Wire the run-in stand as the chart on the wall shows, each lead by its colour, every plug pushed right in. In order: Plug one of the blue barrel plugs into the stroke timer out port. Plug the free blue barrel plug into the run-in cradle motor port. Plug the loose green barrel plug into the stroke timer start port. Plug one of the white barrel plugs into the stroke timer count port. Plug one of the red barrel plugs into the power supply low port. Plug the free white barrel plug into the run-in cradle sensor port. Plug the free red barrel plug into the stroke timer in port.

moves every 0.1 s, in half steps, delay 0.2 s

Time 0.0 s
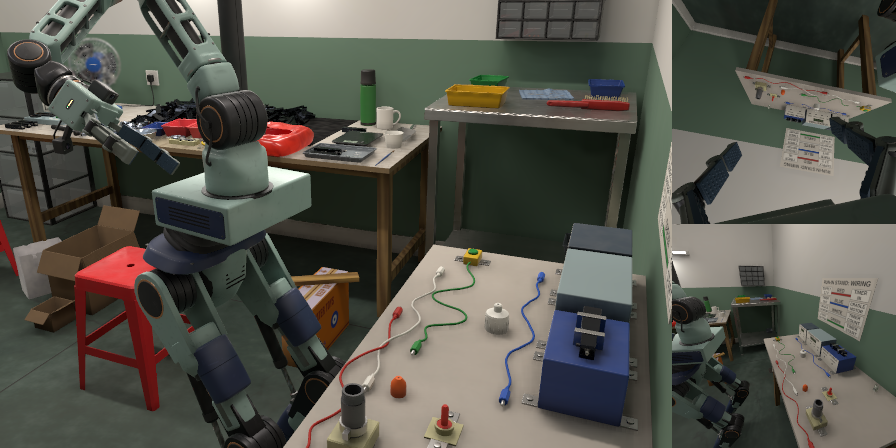C521 R425565491578552464517538591138e399489590

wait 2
R502498496497498503500
R504496491493496506500e503496493
R506492485490492509500e505492487
R509488478484488513500e509488484
R512484471480486516500e510486481
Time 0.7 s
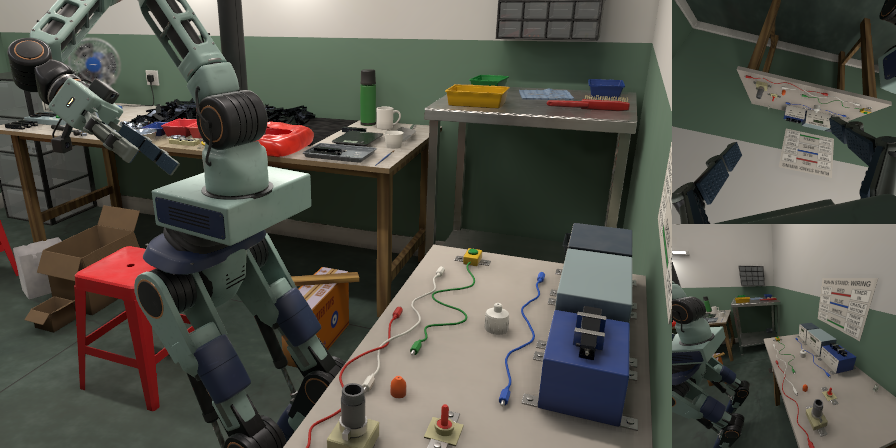C521 R426564490577552464515541590138e400488589

R517482466477482519500e514484478
R521480461471478522500e517482475
R528476455466474525500e520480474
R536472450463472526500e523480471
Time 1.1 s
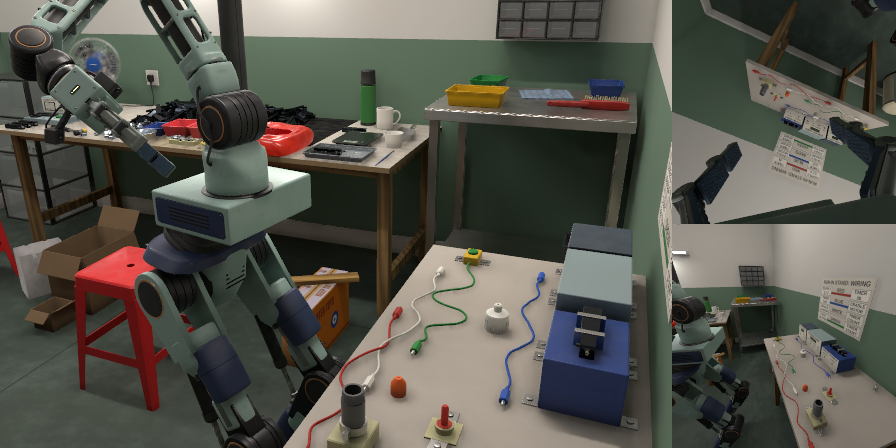C521 R428561484575556464499554584138e402485585

R547470446460468529500e527478466
R558468444456462532500e531476463
R567466444454458533500e535478463
R581464443449452533500e540478462
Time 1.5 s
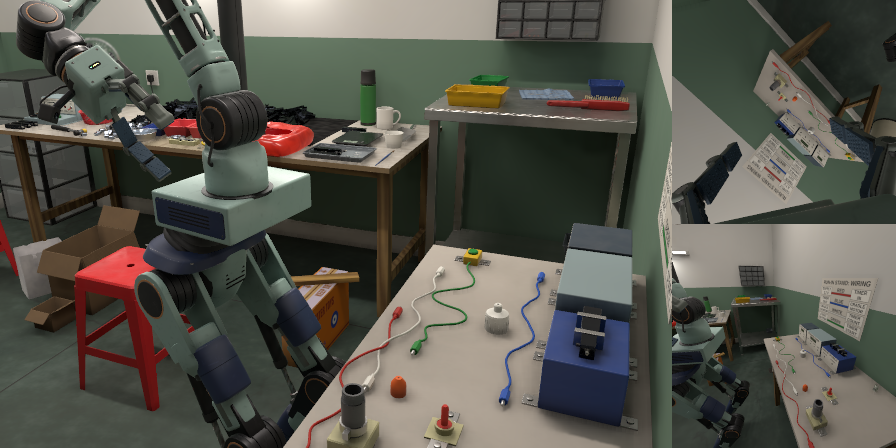C521 R436555473570562465469572562138e407481578

R595464445447450532500e542480461
R609466448447446534500e546480463
R621468455445442533500e550482463
R637470462443438532500e555482462
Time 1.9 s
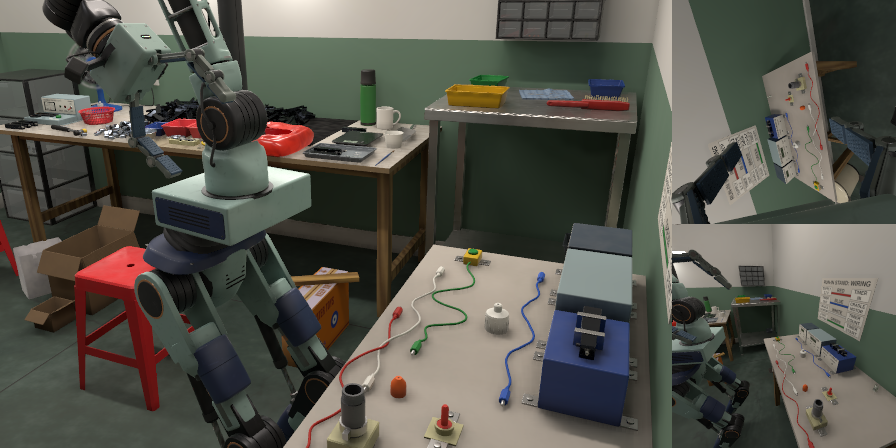C521 R453547461566567465434574516138e416475568

R650476474442436530500e558486466
R665480485440432529500e562488467
R681486494439430526500e570492469
R705492497439436522500e583496468
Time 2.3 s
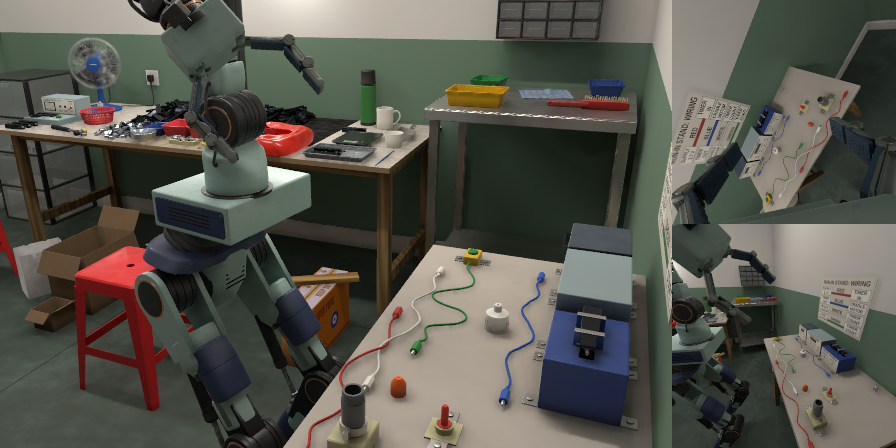C521 R483541452564569468425548454138e429472560

R716504482447462512500
R681520451469508496500
R621534419493548480500
R558544403507572468500e577516467
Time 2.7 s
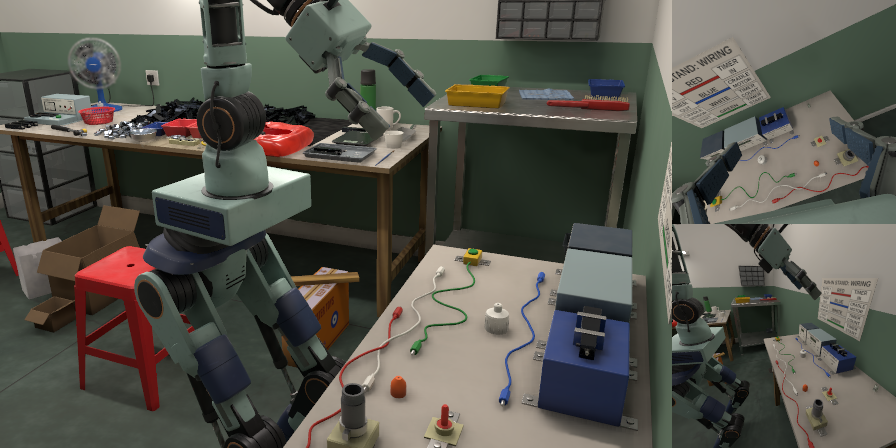C521 R526540449566568467450506414138e449471552

R520556400512582466500e567520465
R490570411513582469500
R473584426512584471500
R451596442513584473500
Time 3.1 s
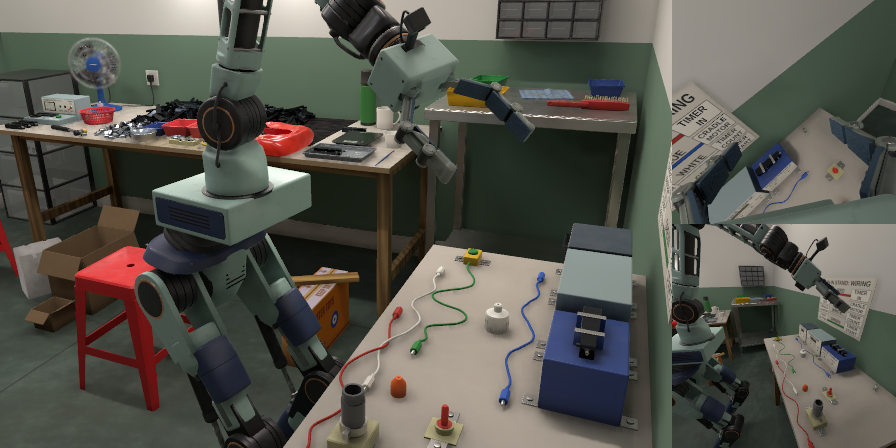C521 R543550430554558439418518445138e469475544

R435598459512582477500e560534467
R429594479507576483500e555536467
R439594500506568492500e554540469
R470578520502552501500e551538476
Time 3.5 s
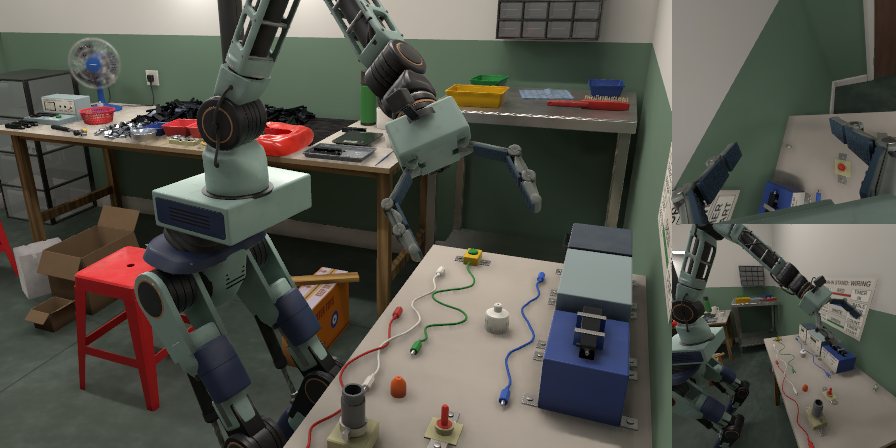C521 R535570417521557421408538502138e483482537

R504560536502534510500e548538483
R548538551503514519500e542534492
R579524564503500523500e538530497
R592514571506490526500e534526501
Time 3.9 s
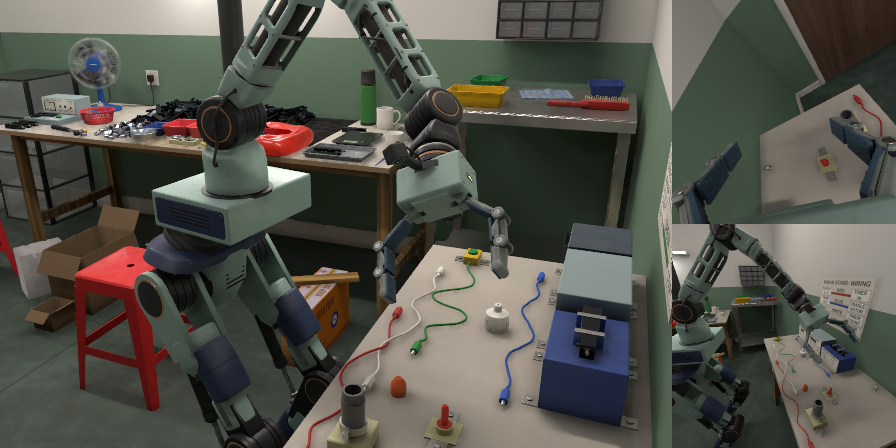C521 R528587421490559420416538539138e495490531

R592510576509486525500e531524504
R583510576510486522500e527522507
R566510569509488519500e524518506
R552508561510490517500
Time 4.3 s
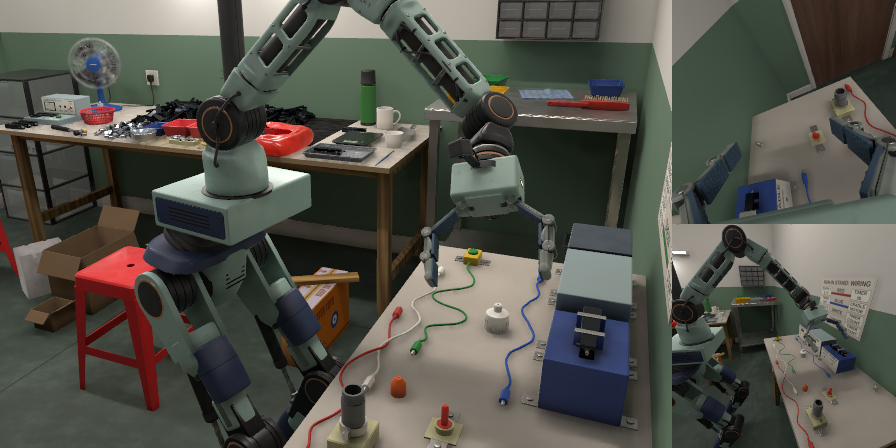C521 R547590436482560422409519536138e502496532

R540506554509492515500
R528504542507492509500
R520504530506494507500
R509502515
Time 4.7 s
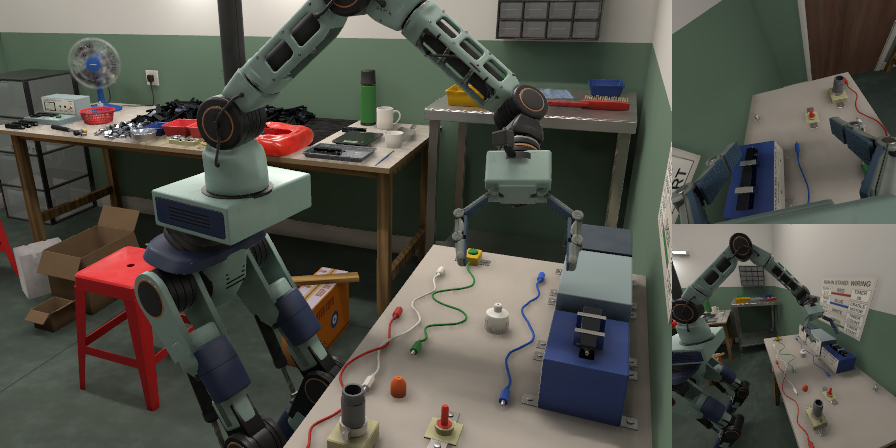C521 R559592450479563425404504529138e507500533

R504502506
hold
hold
R494514500500500500460
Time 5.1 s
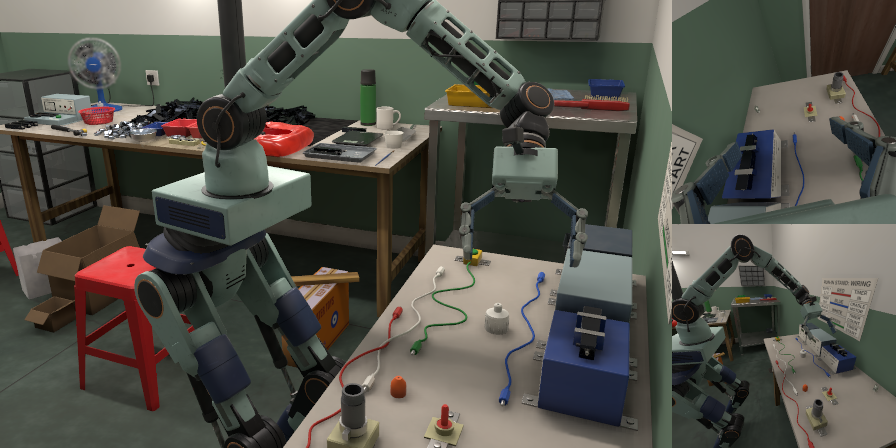C521 R562593455479564426404500527138e508500534

R487528501500500500460
R484536502500500500460
R483536504500500500460
R483540504500500500460
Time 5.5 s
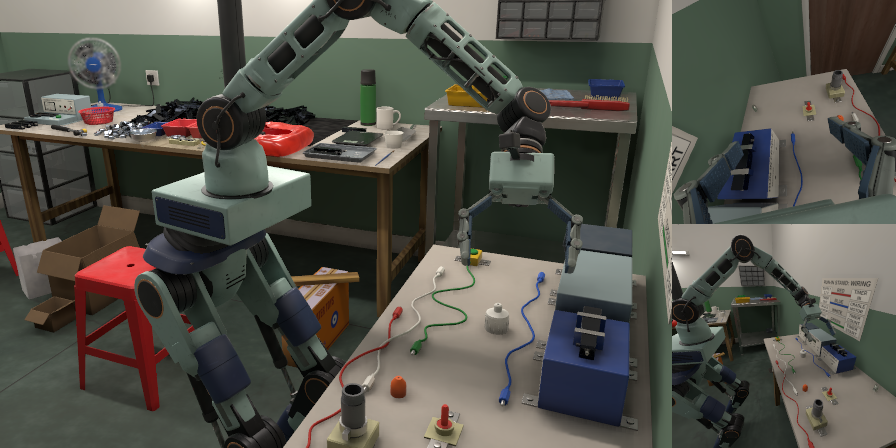C521 R561596455479564426404500527130e508501534

R484540502500500500460
R487540499500500500460
R488542497499500502460
R492542494497500501470
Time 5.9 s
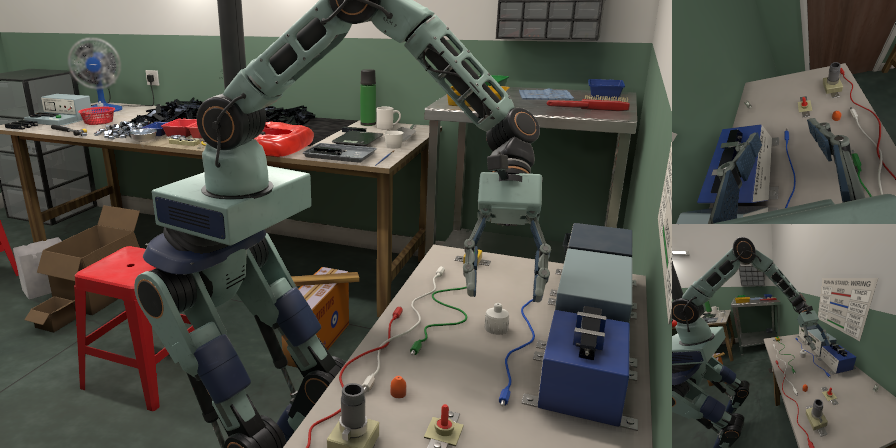C521 R557604455480564426404500527074e510503533

R494544493
R498542490
R501540487
R507538483
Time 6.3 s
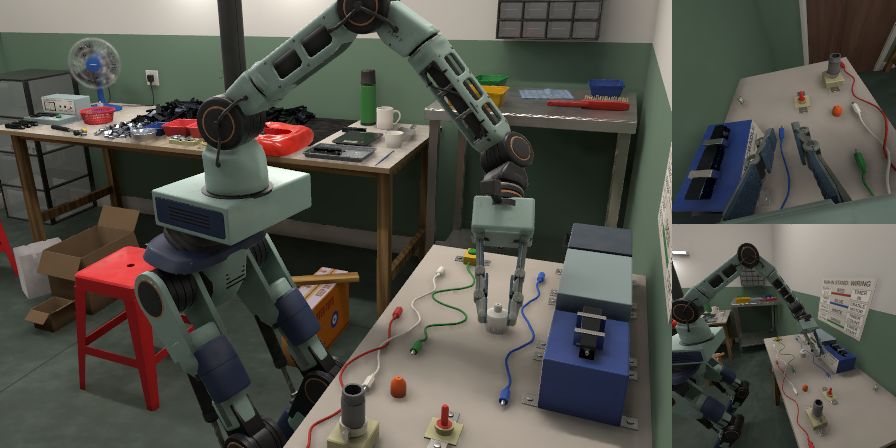C521 R555614454479563425404500527030e514507532

R513536479
R515530480
R514524482
R509514489
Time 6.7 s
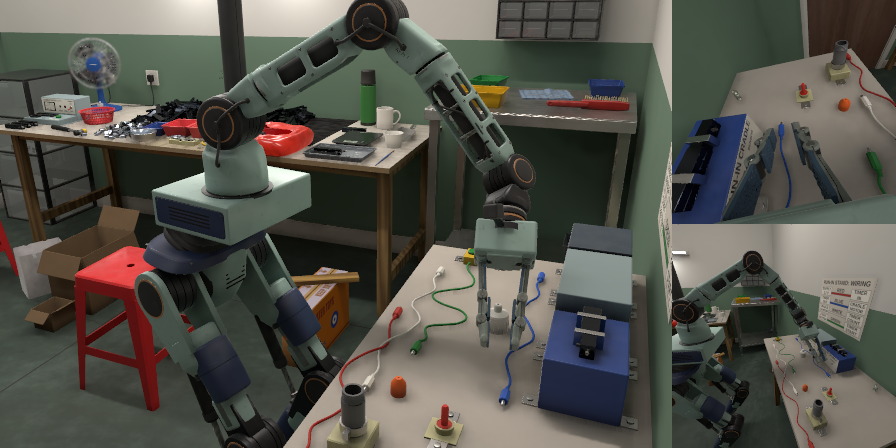C521 R556622451479563425404500527030e517514529

hold
hold
hold
R497512488497500501500
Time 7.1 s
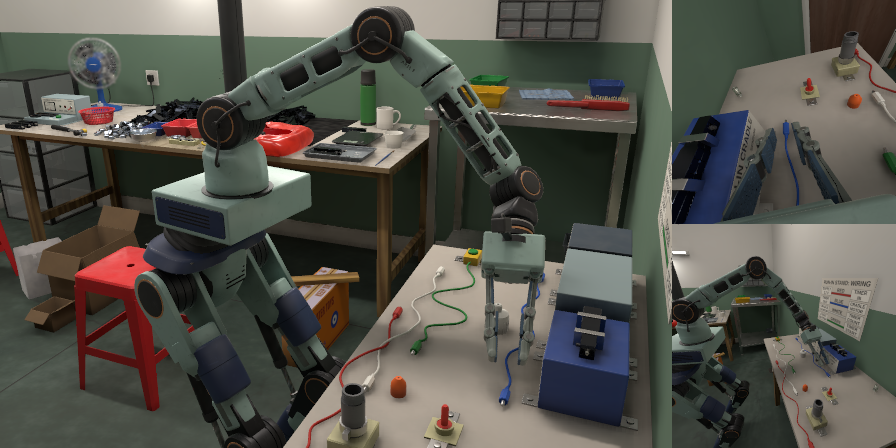C521 R558626448479563425404500527030e519518528

R492524473
R491532470
R493530475500500500496
R496528483
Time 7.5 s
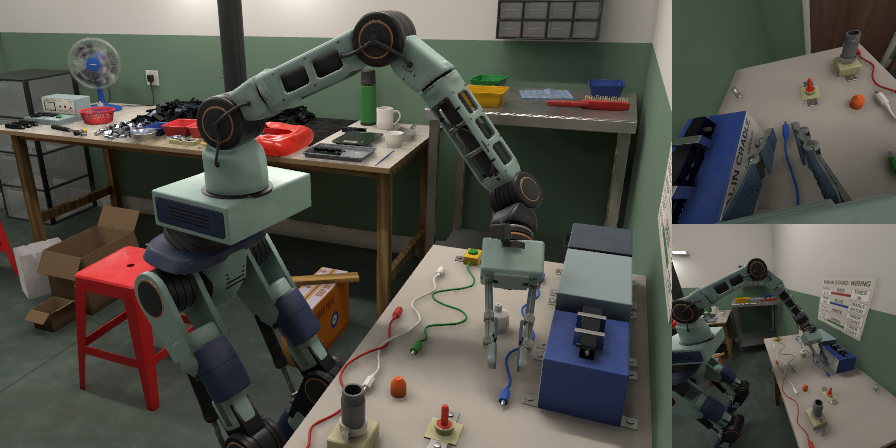C521 R558628445479562424404500527030e520521526

R498522490
R500512496
hold
hold
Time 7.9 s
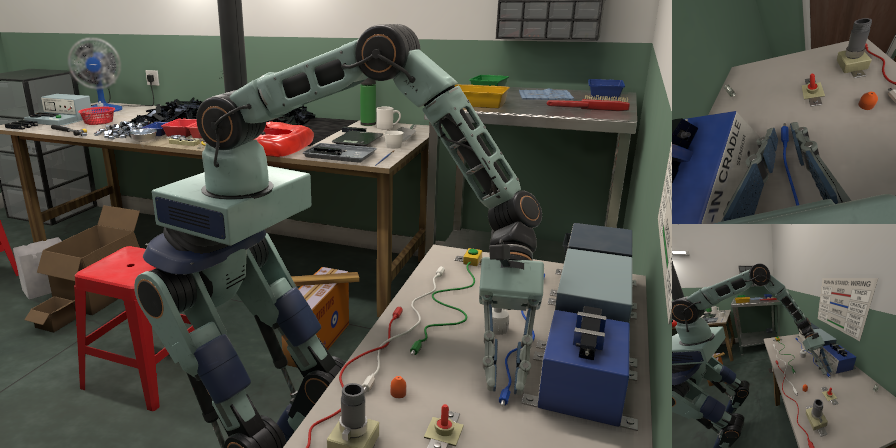C521 R556634441478562424404499527026e521526524

R499500502501500498474
hold
hold
R500500500
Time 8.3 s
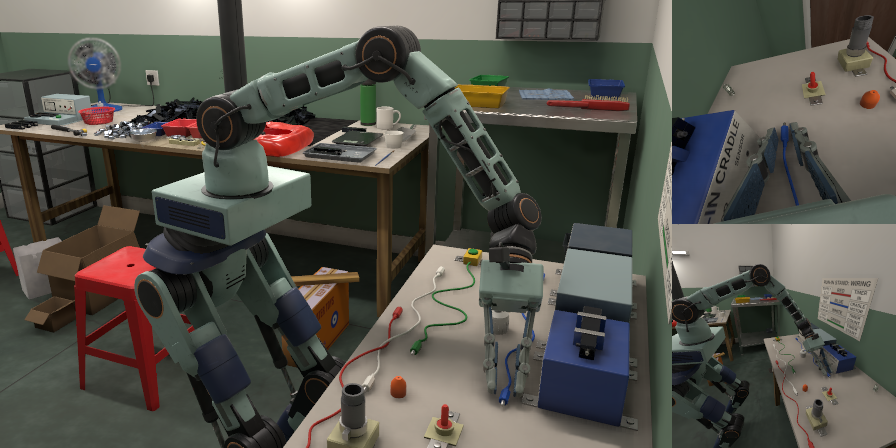C521 R556635441479562424404500527020e521526524

hold
hold
R496482505500494500500
R492462510499486502500
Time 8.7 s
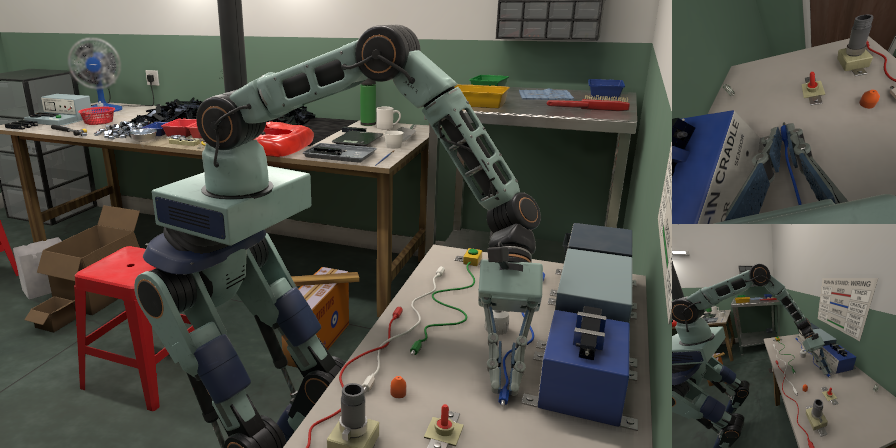C521 R556635441479562425404500527012e521526524

R489434517498478499500
R485416520500472500500
R481404525499468502500
R478398526499466502500
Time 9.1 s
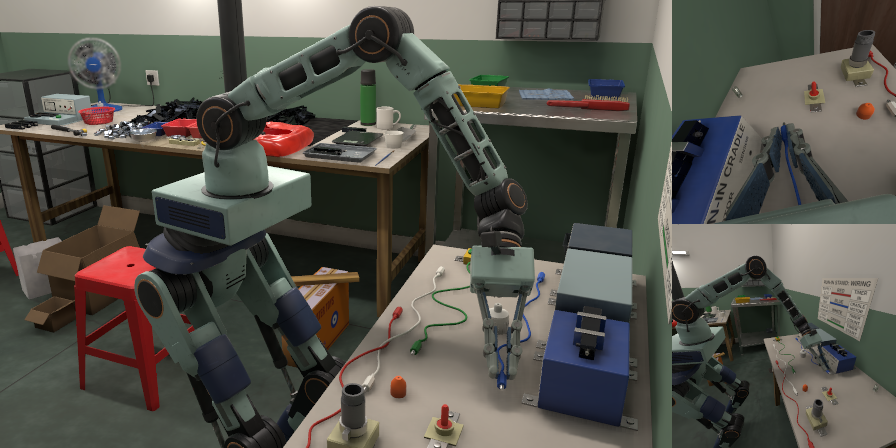C521 R555627443487562422401501517012e517515527

R478398527499466502500
R477396525499466502500
R477400523500468500500
R479402524500466500500
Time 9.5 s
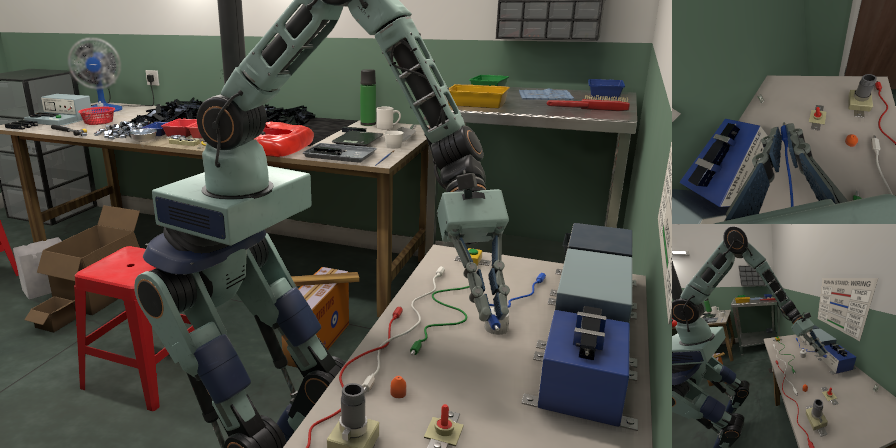C521 R550605449508561421400500490012e501493535

R484406523499464502500
R489416521499464502500
R499442519500464500500
R509472515500466500500
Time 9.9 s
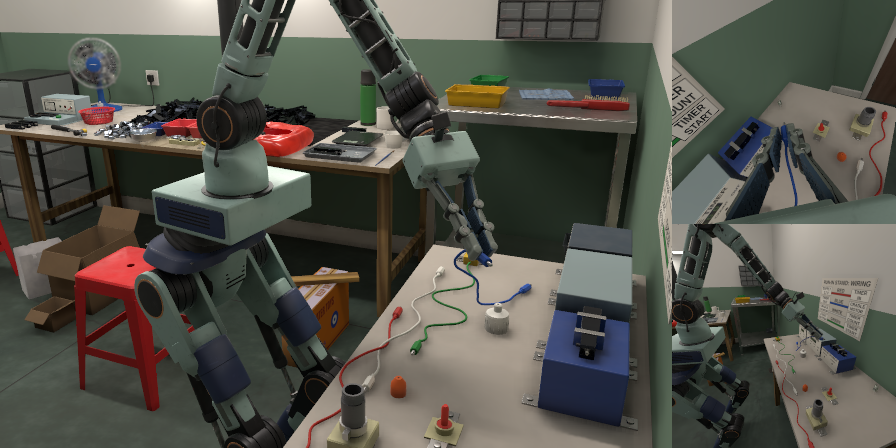C521 R546583455528562426407500464012e478477543

R519516510499470502500
R529550508499474502500
R537566511500474500500
R542576524501472498500
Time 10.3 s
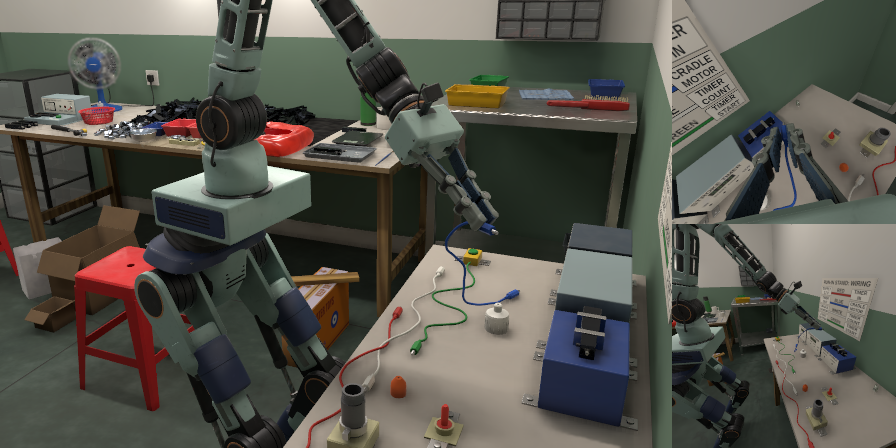C521 R548577459545562436419499441012e467474544

R545586536499468497500
R547588544499468497500
R543588546501468498500e526550413
R542588546500468500500e527558416
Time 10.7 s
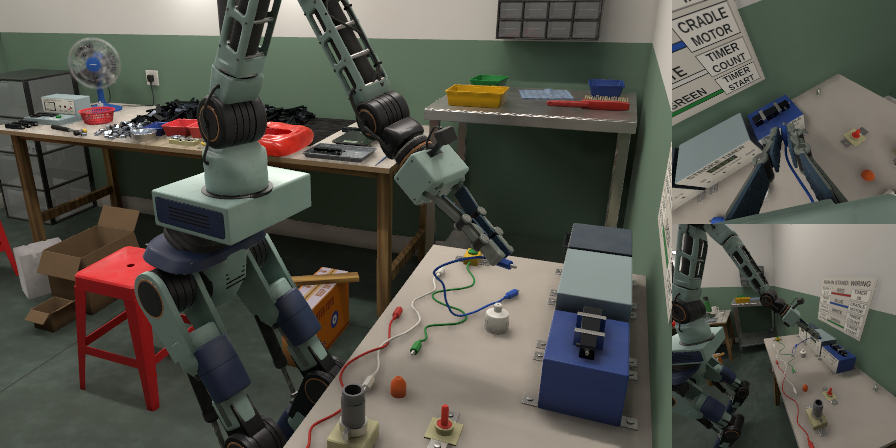C521 R557594463558562447433499426012e473480529

R543590542500470500500
R539584540500472500500
R535576536500474500500
R526558526498480499500
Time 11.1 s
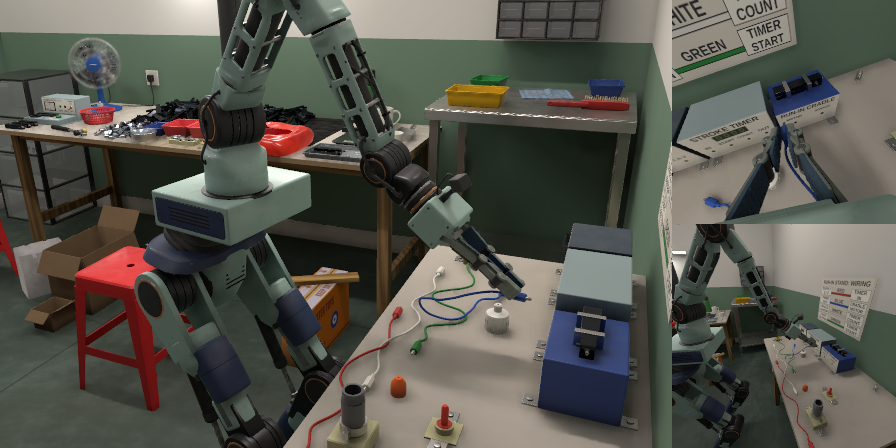C521 R566614473569562462452500412012e480492512

R517538516498488499500
R507518509500494500500
hold
hold
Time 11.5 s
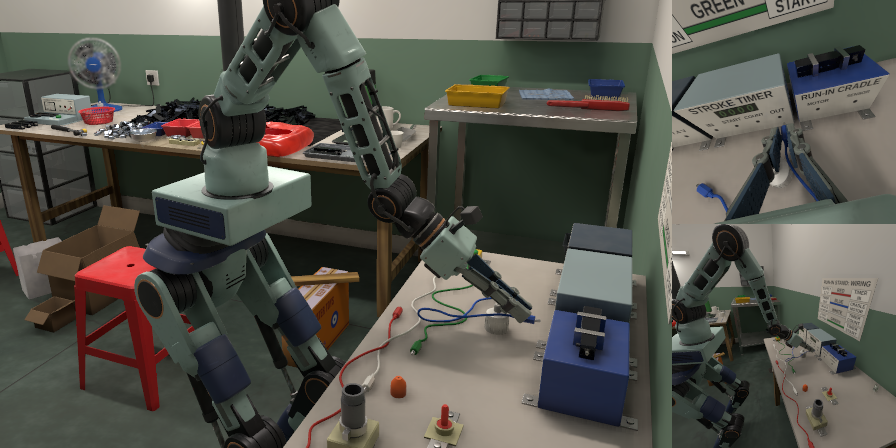C521 R572627480574561472465499406012e486503502

R500500500
R504502500
R513502499
R519502497502500501500
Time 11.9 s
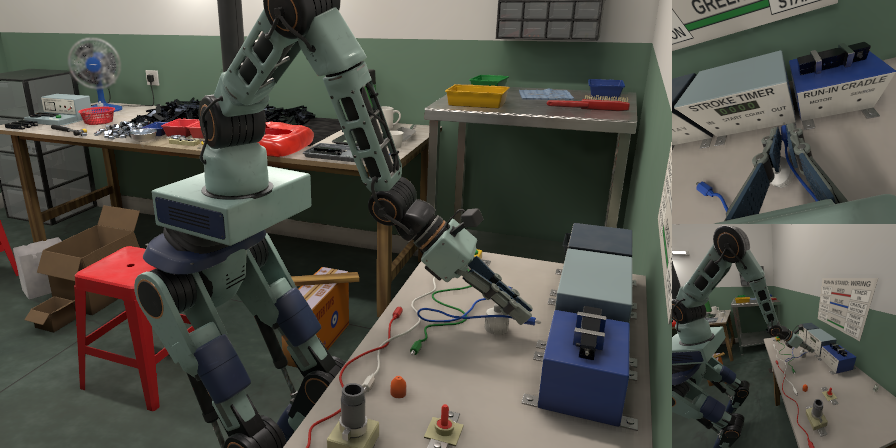C521 R572627480574561473466500406012e486504502

R517500496
R512498497
R510498496
R510500496
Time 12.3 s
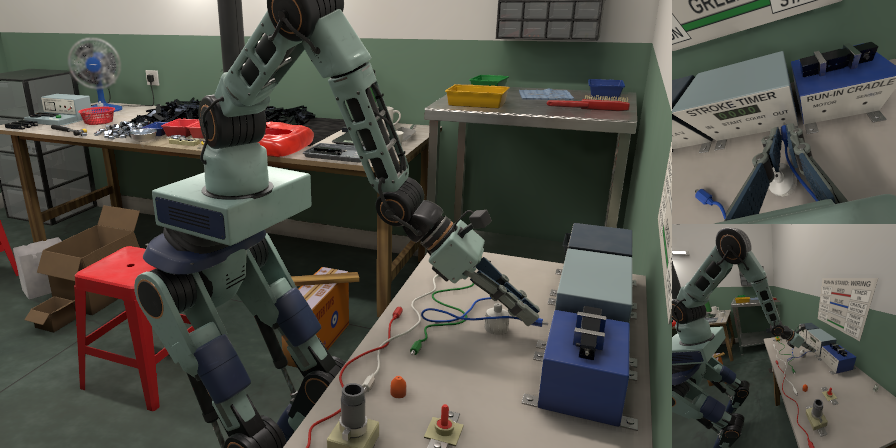C521 R576628479574562473466500406012e487505502

R510500496498502499500
R511498494499504497500
R516498494499504497500
R519498491499506497500
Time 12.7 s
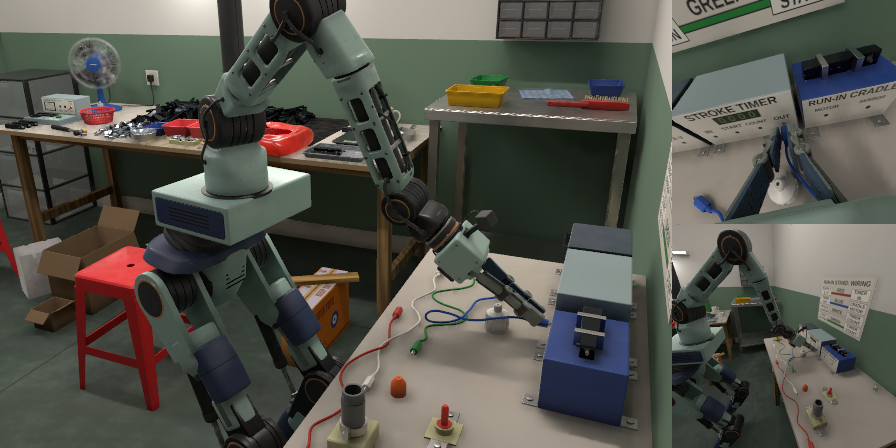C521 R577627479574562473466500406012e488505502

R524496490499506497500
R526496489
R522496490498502495500
R516494494
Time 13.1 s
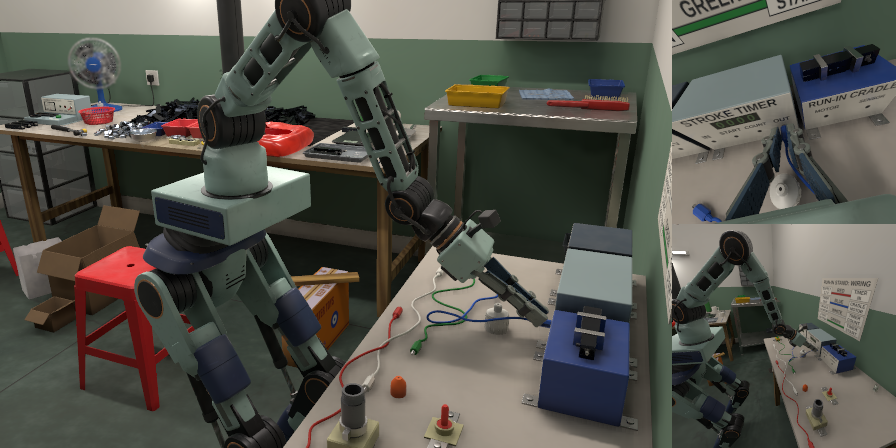C521 R579627478573562470462500408012e491505504

R510496496497500497500
R503498499
R500498500499500497500
R497498501500500500500
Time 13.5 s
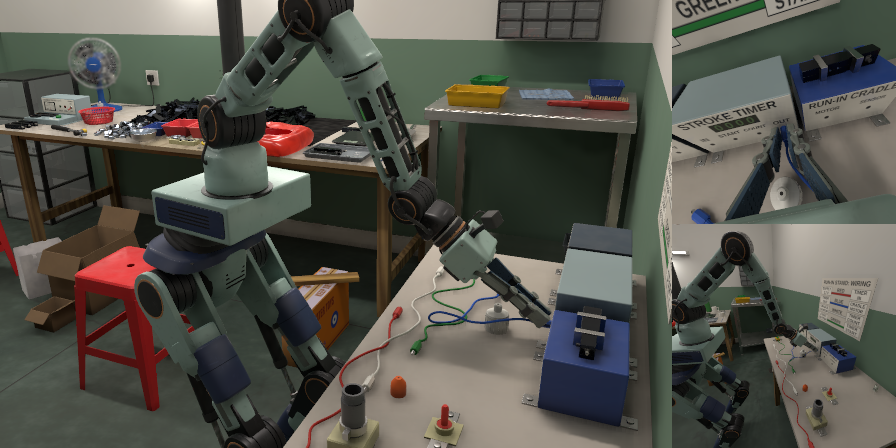C521 R579628478572562470461500408012e491505505

hold
R497500503
hold
hold
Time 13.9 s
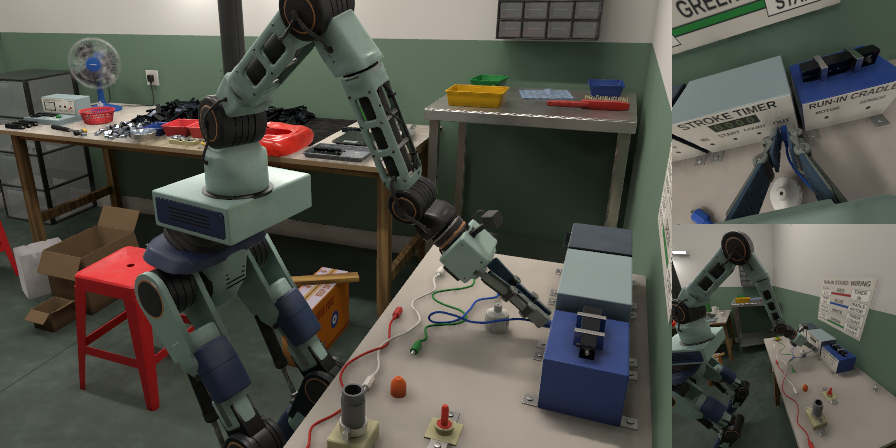C521 R579628478572562469461500408012e491505505

R500500500500500500512
R503498499
hold
R500498500500500500504
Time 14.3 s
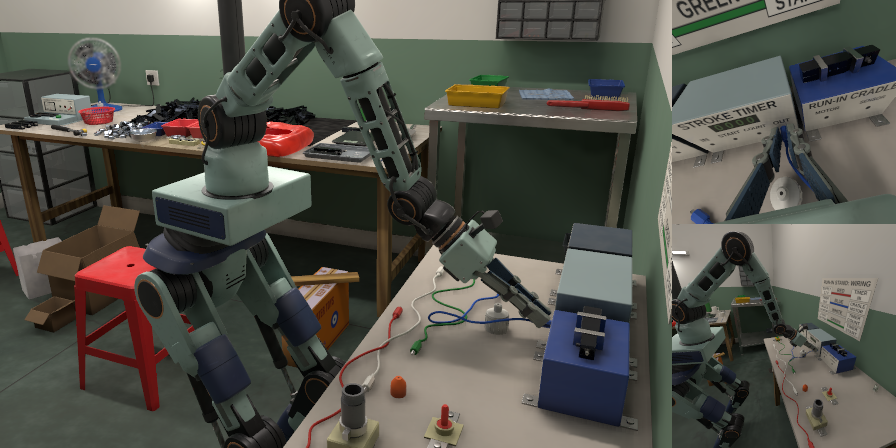C521 R579628478572562469461500408013e491505505

R492486503500498500500
R484472506499496497500
R475462507497488492500
R469462511497478488504
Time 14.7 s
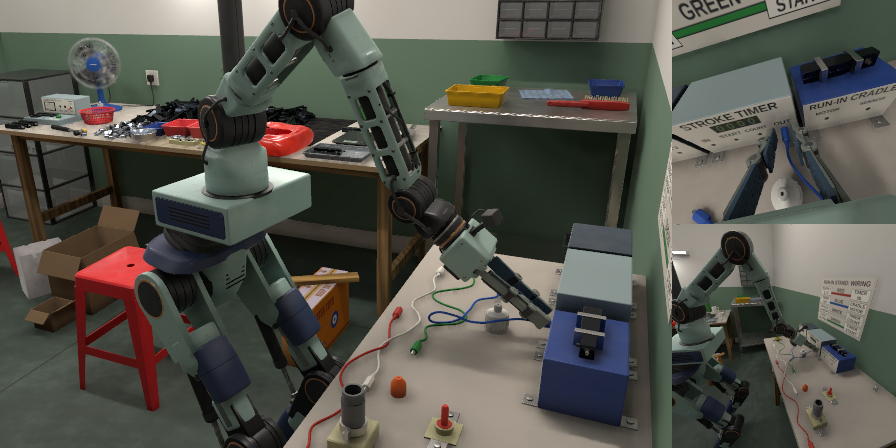C521 R579626478573562470462500408026e490504505

R470468520495470485500
R475478533497466486500
R481488544498466488500
R483496551499464493500
